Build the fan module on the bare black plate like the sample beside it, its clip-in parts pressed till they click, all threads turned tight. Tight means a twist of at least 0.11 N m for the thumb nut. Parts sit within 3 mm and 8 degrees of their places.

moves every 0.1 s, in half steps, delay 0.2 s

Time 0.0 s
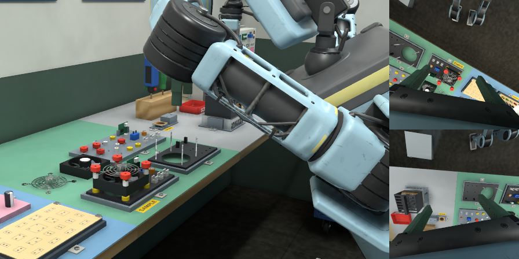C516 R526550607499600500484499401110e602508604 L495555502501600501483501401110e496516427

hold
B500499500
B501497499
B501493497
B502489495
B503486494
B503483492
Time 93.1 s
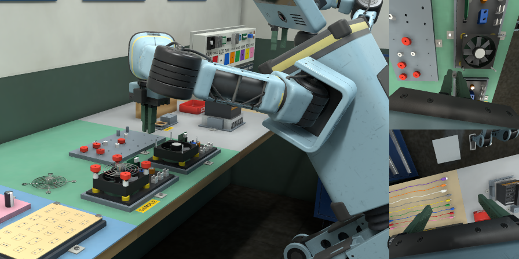C516 R582550720499600500455499411110e654509694 L474593562500600500577500436011e491539488

L509512496
L502510499
hold
hold
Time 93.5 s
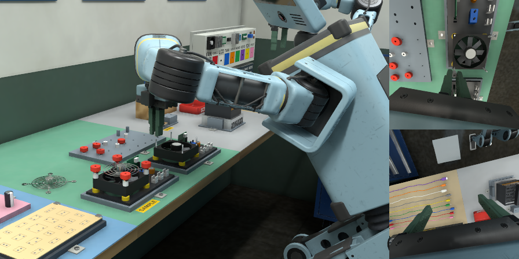C516 R582550720499600500455499411110e654508694 L477595561501600500577499436011e491540486

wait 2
L500504500
L500508500
L500514500
L500518500
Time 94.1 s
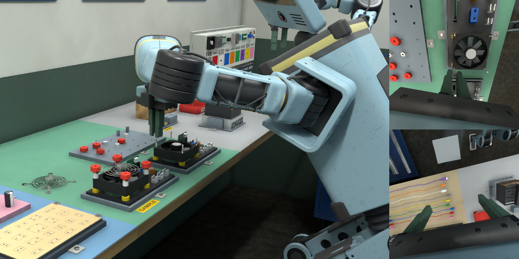C516 R582550720499600500455499411110e654508694 L477596561501600500577499436010e491540486

L500514500
hold
hold
hold
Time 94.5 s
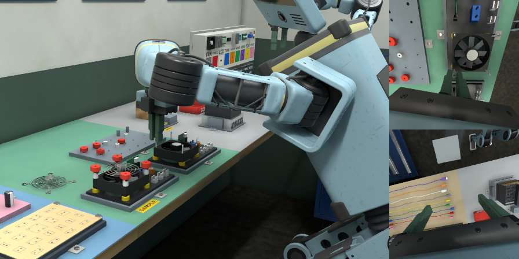C516 R582550720499600500455499411110e654508694 L477598561501600500577499436010e491541486

L500514500
L500528500
L500524500
L500510500502500500500
L500502500
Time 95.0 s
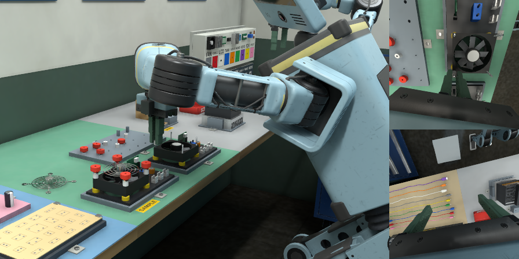C516 R582550720499600500455499411110e654508694 L477602561501600499577499436010e491543486

hold
hold
L500500500500500500510
hold
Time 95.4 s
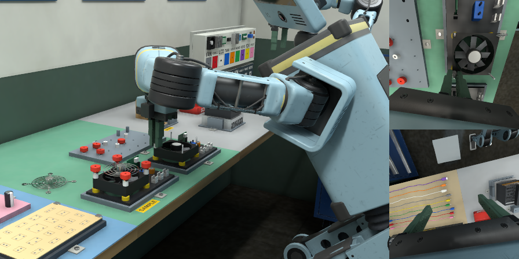C516 R582550720499600500455499411110e654508694 L477602561501600500577500436010e491543486

hold
hold
L500498500
L500480500
L495460503e502476507
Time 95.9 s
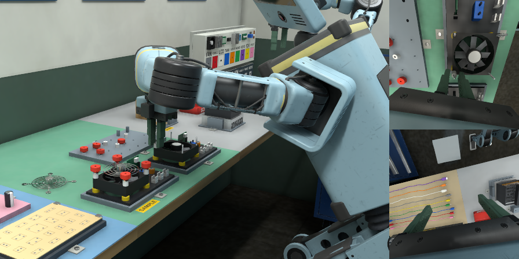C516 R582550720499600500455499411110e654508694 L477602561501600500577500436020e491543486

L472458522
L445468544
L420492564
L404512579
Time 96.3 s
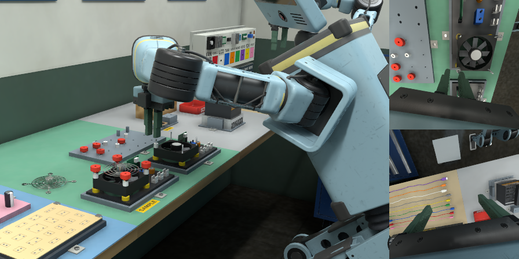C516 R583550720499600500455500411110e654508694 L471594565501600500577500437020e489539491

L401532580e469510606
L410542570e477514599
L436544548e487518569
L466538527500502502500e492520539
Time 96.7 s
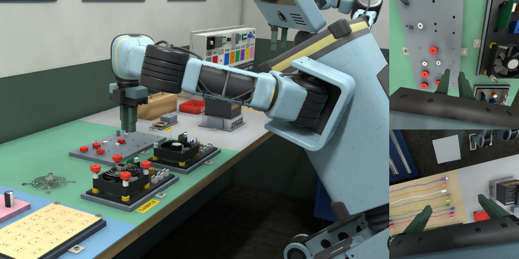C516 R582550720499600500455500411110e654508694 L451600581501600500577499437020e483541512

L485530511
L493520504
L498514500
hold
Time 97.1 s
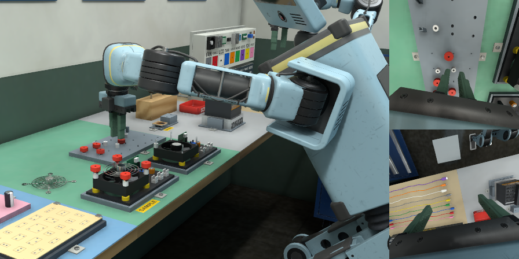C516 R582550720499600500455499411110e654508694 L446606585501600500577499436020e482544518

hold
L500500500
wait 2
L500508500
L500516500
L500522500
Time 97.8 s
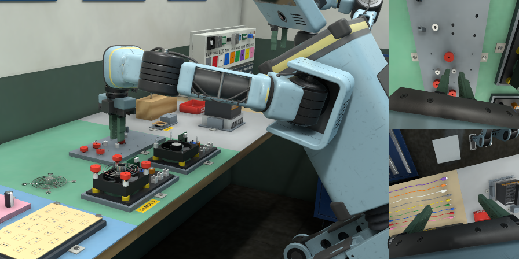C516 R582550720499600500455499411110e654508694 L446607585501600500577499436020e482545518

L500522500
L500516500
L500506500500500500479
hold
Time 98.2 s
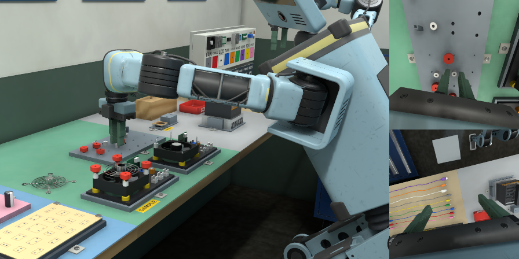C516 R582550720499600500455499411110e654508694 L446611585501600500577499436020e481547518

L500500500
hold
L500498500
L502484499
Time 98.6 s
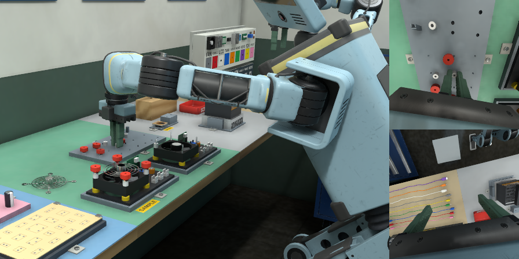C516 R582550720499600500455499411110e654508694 L446612585501600500577499436011e481547518

L511466499
L541452494
L575444490
L600442486
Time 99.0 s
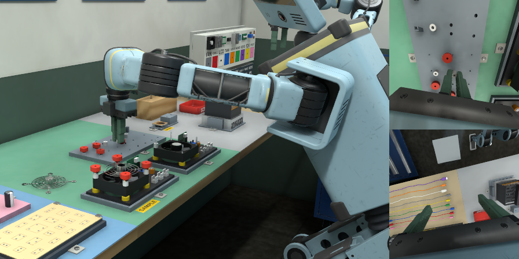C516 R582550720499600500455499411110e654508694 L450606584500600500577500436011e482544516

L614448484500498498500e516464453
L618460483e517466459
L612470483
L584486486
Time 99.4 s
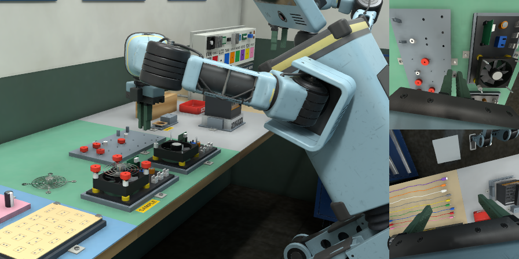C516 R582550720499600500455499411110e654508694 L473595581500600501577500436011e485536506

L553500493
L528510497
L511512499
L502510500
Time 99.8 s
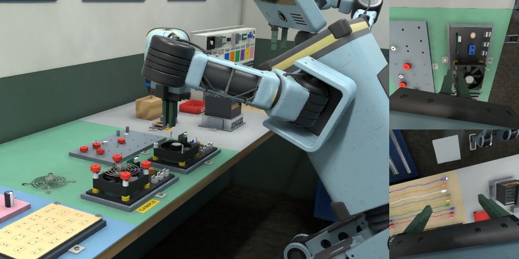C516 R582550720499600500455499411110e654508694 L486593579501600500577500436011e486535503

hold
hold
L500500500
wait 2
L500504500
L500508500
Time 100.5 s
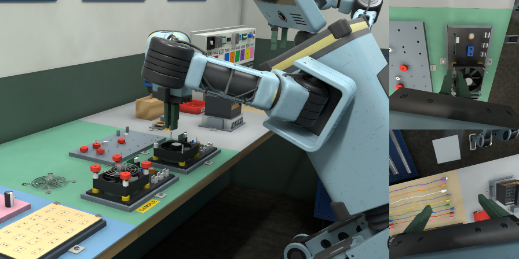C516 R582550720499600500455499411110e654508694 L486595579501600500577499437011e486536503

L500514500
L500518500
L500514500
hold
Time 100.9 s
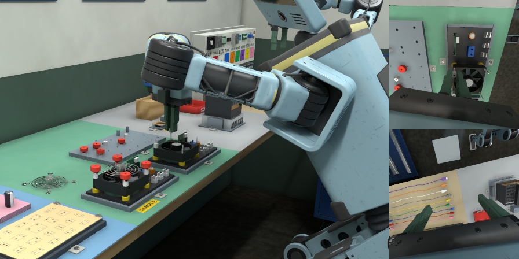C516 R582550720499600500455499411110e654508694 L486597579501600500577499437011e486537503

hold
hold
L500514500
L500528500
L500524498
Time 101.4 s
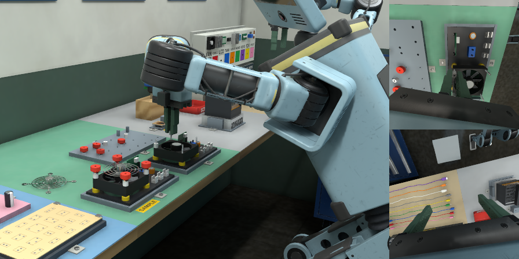C516 R582550720499600500455499411110e654508694 L486598579501600500577499437011e486538503

L500510500
hold
hold
hold
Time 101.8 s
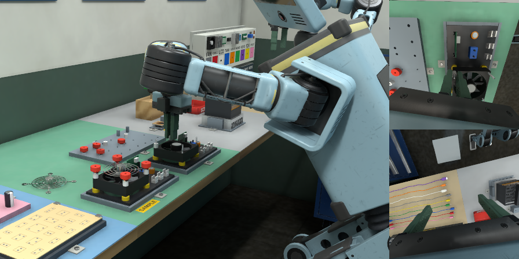C516 R582550720499600500455499411110e654508694 L486602579501600500577499437011e485539503

L500502500500500500510
hold
hold
L500500500
L500488500e502490499
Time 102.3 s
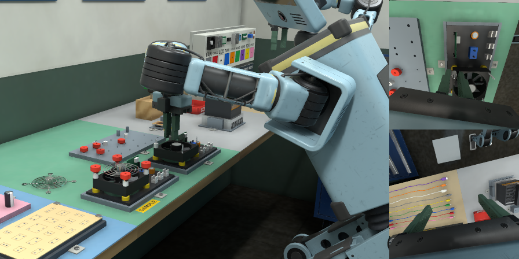C516 R582550720499600500455499411110e654508694 L486602579501600500577499437021e485540503

L500470500e505482497
L489460510500504500500e504478509
L468462527500508500500
L442474549500516500500
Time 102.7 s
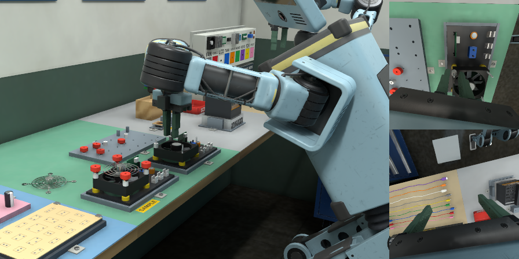C516 R582550720499600500455499411110e654508694 L486598579501600500577499436021e486537503

L419490568500524500500
L406508579500530502500
L403520582500534502500e489520598
L407528580500534500500e497520600
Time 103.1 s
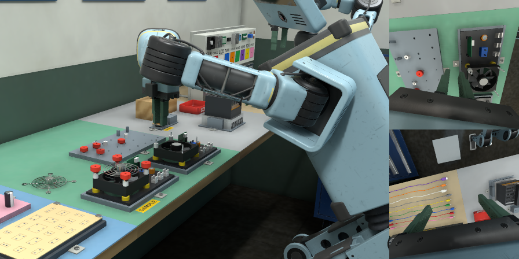C516 R582550720499600500455500411110e654508694 L472594591501600500568499426021e483537518

L411536574502530500500
L429542558501524502500
L456536536501514502500
L479528517500508502500
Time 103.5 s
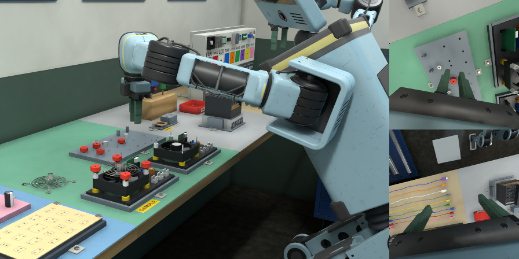C516 R582550720499600500455500411110e654508694 L453600607502600500549499413021e483544539

L490522506
L497516503
L498510501
hold
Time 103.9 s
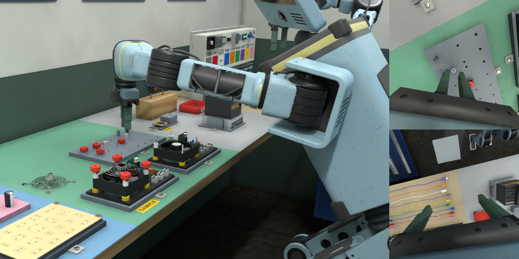C516 R582550720499600500455499411110e654508694 L448606611501600500544499410021e484547543

hold
hold
hold
L500506500
L500516500
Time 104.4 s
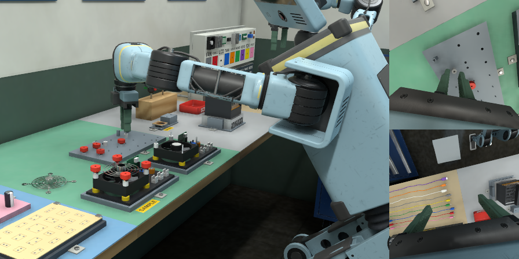C516 R582550720499600500455499411110e654508694 L448607611501600500544499410021e484547543

L500522500
L500522500
L502516500
L500508498502500500479
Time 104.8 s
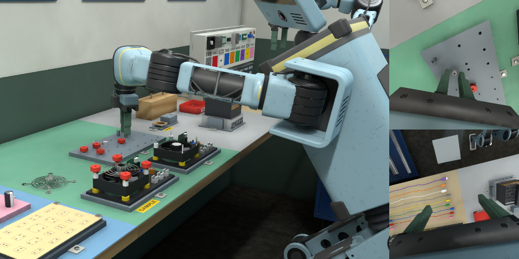C516 R582550720499600500455499411110e654508694 L448611611501600500544500410021e484549543

L500500500
hold
hold
L500498500
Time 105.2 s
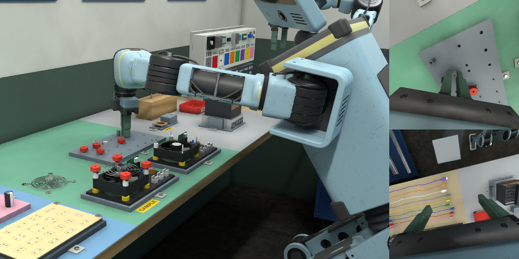C516 R582550720499600500455499411110e654508694 L448612611500600501544500410011e483549543

L503484497
L511470490
L538458473
L564454452
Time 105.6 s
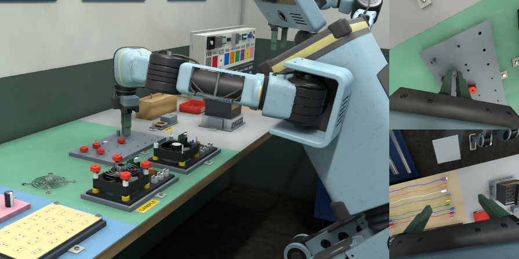C516 R582550720499600500455499411110e654508694 L449608610500600501544501410011e483548541

L584454437
L597458428e503462408
L604462425499498498500e509466407
L604466423e513472415
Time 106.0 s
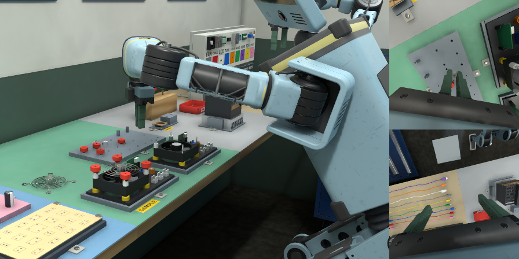C516 R582550720499600500455499411110e654508694 L466599598500600501544501410011e483540523

L607470422e517478418
L607474422e519484424
L604482425e520490429
L594492431e520494439
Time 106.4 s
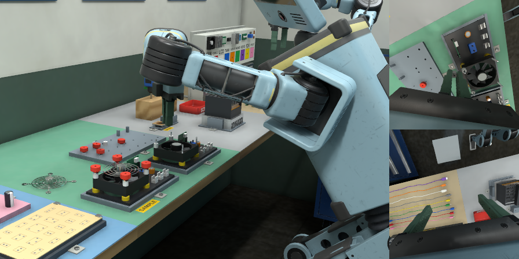C516 R582550720499600500455499411110e654508694 L488592581500600501545501411011e486535505

L569504449
L540514471
L518518486
L508516494
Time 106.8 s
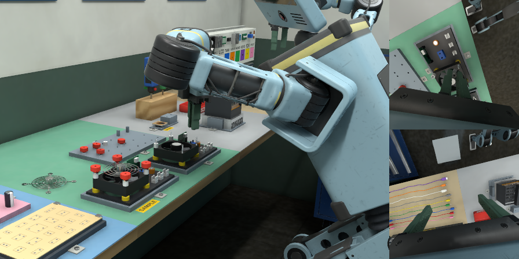C516 R582550720499600500455499411110e654508694 L503592570500600500545500411011e489535495

hold
L502504500
hold
hold
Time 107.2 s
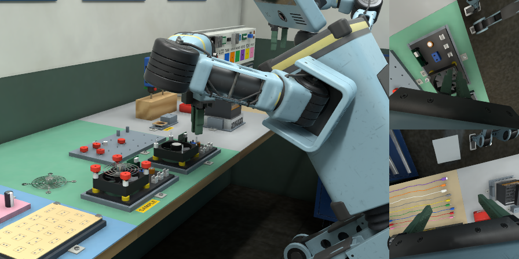C516 R582550720499600500455499411110e654508694 L504595570501600500545500411011e489536495

hold
L500504500
L498508500
L498514500
L500518500
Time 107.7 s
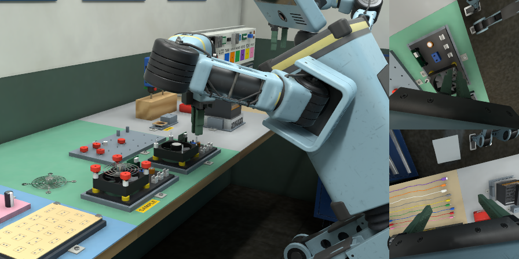C516 R582550720499600500455499411110e654508694 L504596570501600500545500411011e488536495

L502514500
hold
hold
hold
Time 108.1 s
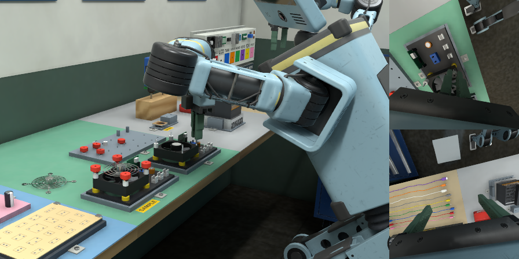C516 R582550720499600500455499411110e654508694 L505598570501600500545500411011e488538495

L498514500
L498526500
L500522500
L500510500
hold
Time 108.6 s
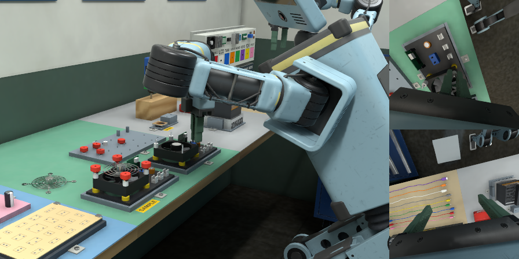C516 R582550720499600500455499411110e654508694 L504601570501600500545500411011e487540495

hold
hold
L500500500500500500510
hold
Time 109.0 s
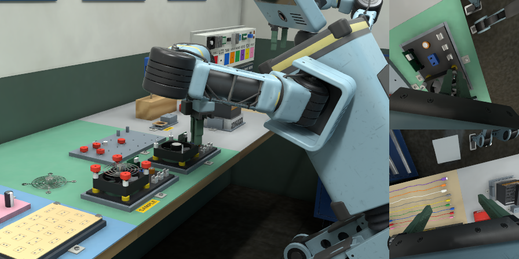C516 R582550720499600500455499411110e654508694 L504602570501600500545500411011e487540495

hold
hold
L500492500
L500476500e505484497
L489460503500492500500e507476498
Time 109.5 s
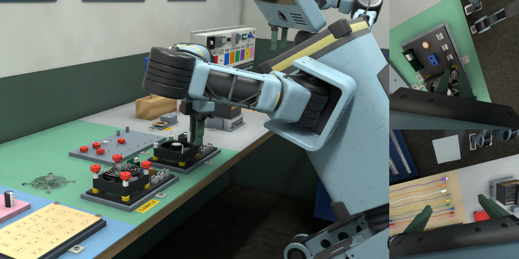C516 R582550720499600500455499411110e654508694 L504602570501600500545500411021e488540495

L466450510500478500500e506478501
L435458519500456500500e502482509
L407476526500432500500e497488520
L389494530500416500500e491498527
